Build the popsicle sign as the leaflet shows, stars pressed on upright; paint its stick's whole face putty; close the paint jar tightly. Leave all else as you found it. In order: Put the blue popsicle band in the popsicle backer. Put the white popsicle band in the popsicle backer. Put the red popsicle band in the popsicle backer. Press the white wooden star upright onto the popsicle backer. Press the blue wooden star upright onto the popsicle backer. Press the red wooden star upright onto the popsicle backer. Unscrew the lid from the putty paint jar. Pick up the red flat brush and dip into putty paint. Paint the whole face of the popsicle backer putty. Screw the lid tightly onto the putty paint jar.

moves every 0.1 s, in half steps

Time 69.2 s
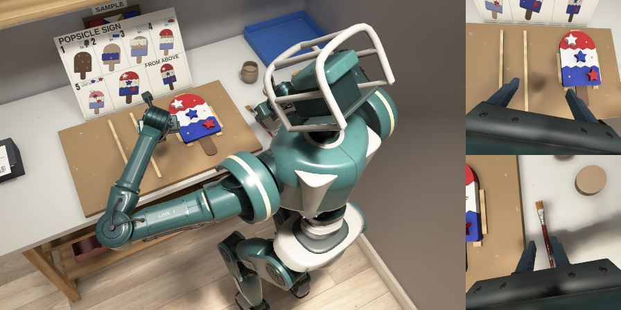C555 R541779485478591534585501552031e611740513 L457755446490587549598501520093e444728349

R497540517501500496500
R499536516
R500532508
R500524503
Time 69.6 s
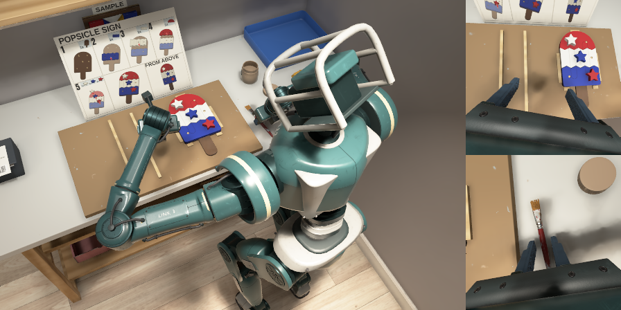C555 R541786487479592535585499552031e613743512 L457755446490587549598501520093e444728349

R500512500
R500504500500500500469
hold
hold
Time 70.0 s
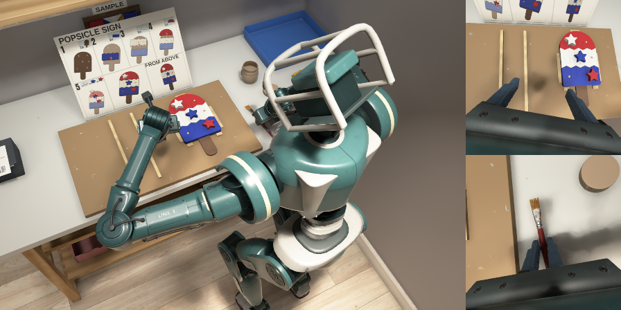C555 R541787487479591535585499552012e613743511 L457755446490587549598501520093e444728349

hold
hold
hold
R500496500
R500478500
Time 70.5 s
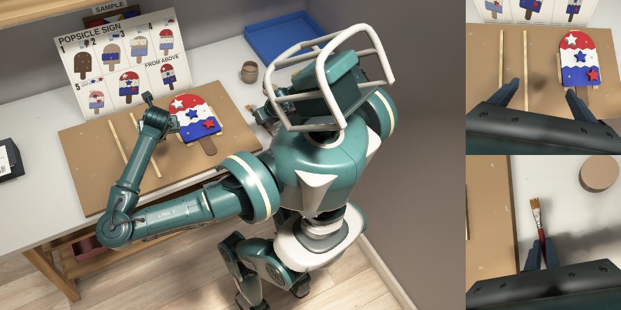C555 R541787487479592535585499552011e613743512 L457755446490587549598501520093e444728349

R499458504499502499500
R494446520492510497500
R490444538483518494500
R487438558472528491500e500456511
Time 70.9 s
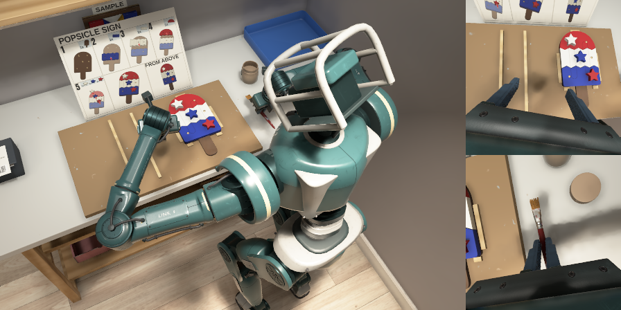C555 R540775493485595527590501544011e612738513 L457755446490587549598501520093e444728349

R484432572463536489500e497438514
R481428575462538487500e491428514
R480428573460538489500e484432510
R480432576458542491500e480438506
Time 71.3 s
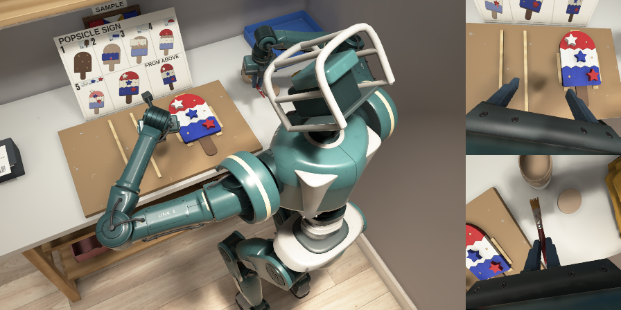C555 R536759509497600500599503516011e610724516 L457755446490587549598501520093e444727349

R481440581458544494500e479442504
R484454581458546500500e480458500 Le500498500
R484470578459546504500
R484480578462548507500
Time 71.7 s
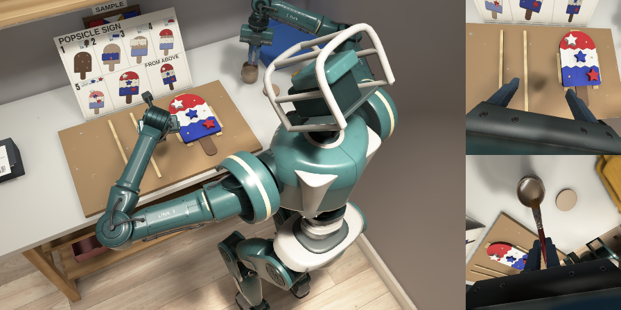C555 R532750525491595469598503482011e606716516 L457755446490587549598501520093e444727349

R484484575463546508500
R488486565467540507500
R491490548476530504500
R496496527489516503500
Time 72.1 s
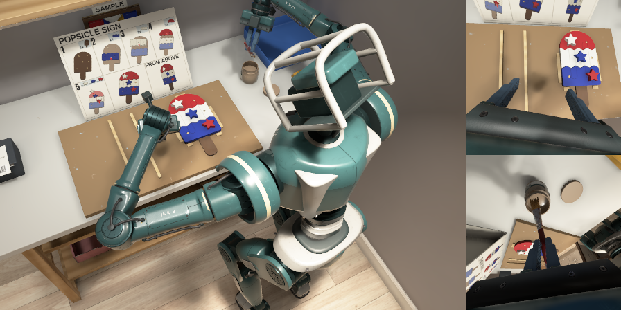C555 R530747537477585453590500456011e599716515 L457755446490587549598501520093e444727349

hold
R500500500500502500500
R500500500
hold
R499502499
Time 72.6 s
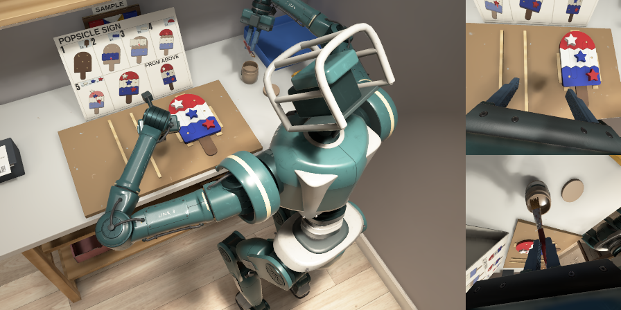C555 R530747538476585453589500455011e598716515 L457755446490587549598500520093e444727349

R497512486496498501500
R497526475493498504500
R499542482494500503500
R500554492
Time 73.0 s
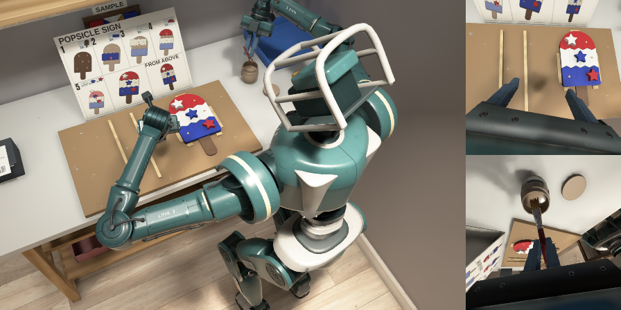C555 R529752534475583450590500456011e601720515 L457755446490587549598501520093e444727349

R499556499
R500546500
R500528500
hold
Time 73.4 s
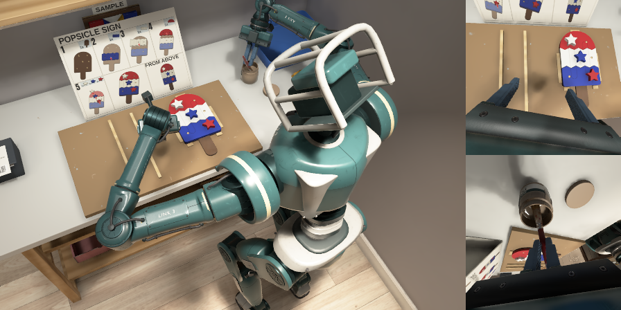C555 R529762534475583450590500456011e601725515 L457755446490587549598501520093e444727349

hold
hold
hold
R500494500
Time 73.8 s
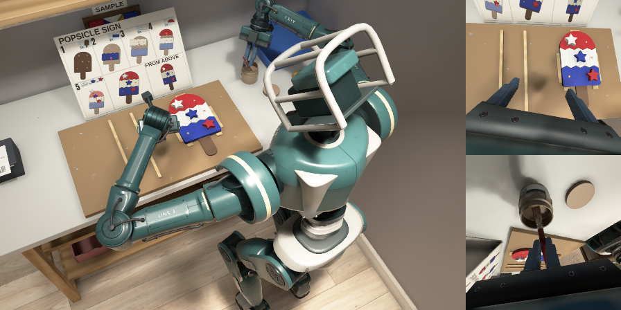C555 R529762534475583450590500456011e601725515 L457755446490587549598501520093e444727349

R500474500
R500452500
R499438499499500501500
R499436490497496503500
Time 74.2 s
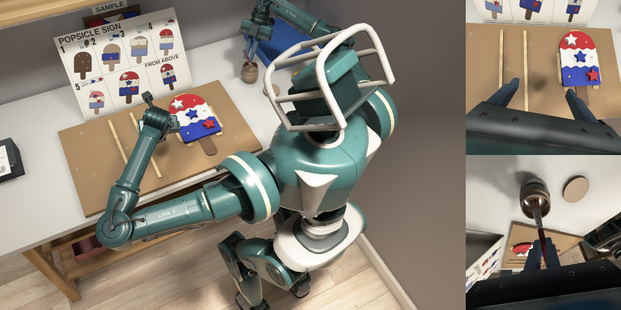C555 R529753534475583450590501456011e601721515 L457755446490587549598501520093e444727349

R497452458493488507500
R493472422487478516500
R492494395482468524500
R488504383479462527500
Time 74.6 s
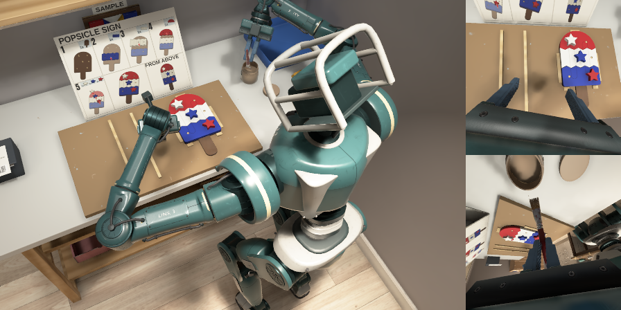C555 R528746519475576440595508470011e605723516 L457755446490587549598500520093e444727349

R486510375477460528500
R486514373477458528500
R486516375476458530500
R486516378476460530500
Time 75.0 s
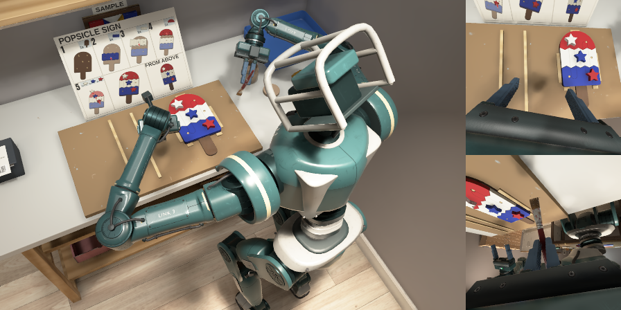C555 R525749493482560422597525497011e605733514 L457755446490587549598500520093e444727349

R485514380477460528500
R481516384477458528500
R461520404477460528500
R442526428480462528500
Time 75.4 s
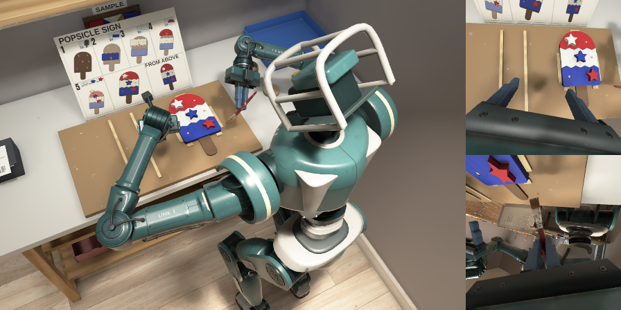C555 R520753469497543410586547519011e594744509 L457755446490587549598501520093e444727349

R429528454484468524500
R428526476486474520500
R435522488490480516500
R451518493494484511500
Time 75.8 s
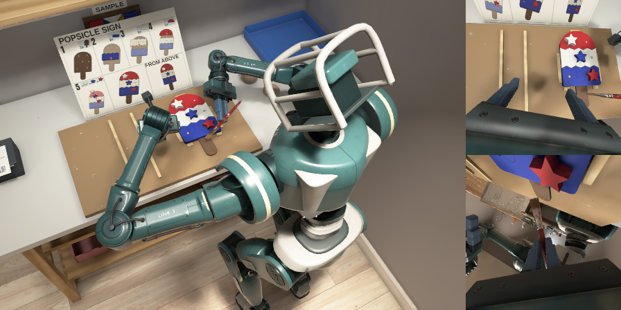C555 R505758462511532406572562530011e572746499 L457755446490587548598501520093e444727349

R473510498497492506500
hold
hold
hold
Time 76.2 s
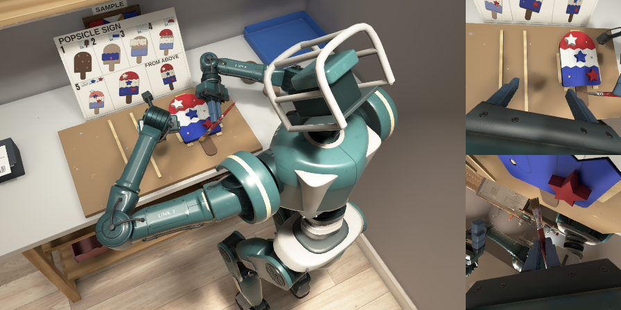C555 R502760461513531406570565531011e567745496 L457755446490587549598501520093e444727349

hold
hold
hold
hold
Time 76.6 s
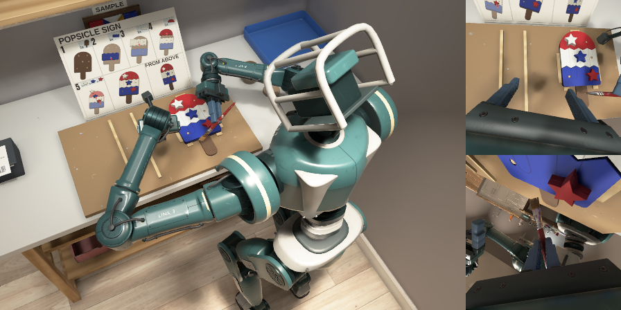C555 R502760461513531406570565531011e567745496 L457755446490587549598500520093e444727349

R490510510
R482520518
R483520514
R494516506501500501500
